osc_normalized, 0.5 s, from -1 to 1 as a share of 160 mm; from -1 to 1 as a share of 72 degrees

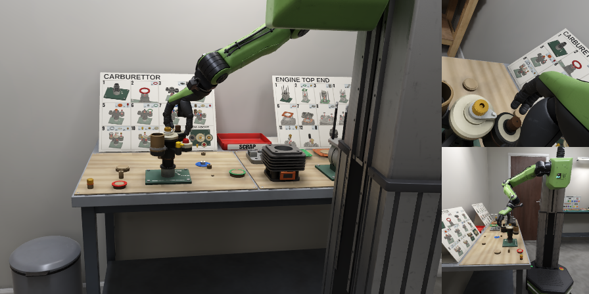R 318 -445 139, 5 -8 -100, 77 -64 9, 55, tips 15 15 124, 24 84 126, 6 84 125, -10 40 66. Base. Camera 220 719 414, -2 -96 -27, -100 1 4

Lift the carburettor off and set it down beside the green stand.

[0.157, 0.285, 0.164, 0.023, -0.002, -0.191, -0.41, -0.001, -0.036, 0.000, 0.000, 0.019, -0.001, 0.000, 0.018, 0.000, 0.000, 0.000, 0.000, 0.000, 0.000, 0.000]
